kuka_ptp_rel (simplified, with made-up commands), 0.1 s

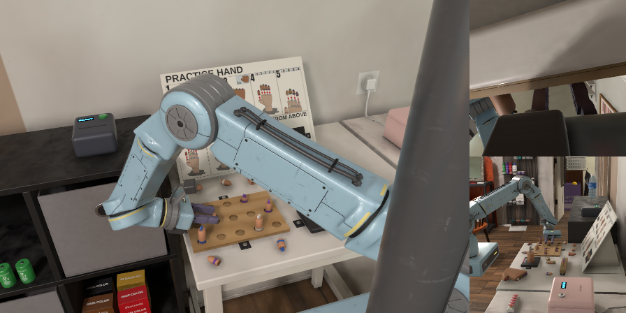R joints -44 62 2 87 -78 111 -56, 470 228 30, 0 -92 -38, 100 0 2, 26. Torso joints 472. Base. Camera -216 359 608, 83 -23 -51, -28 -96 -3

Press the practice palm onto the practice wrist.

PTP_REL {A1 -0.45, A2 -1.41, A3 0.01, A4 -0.56, A5 -0.94, A6 2.40, A7 -2.37}
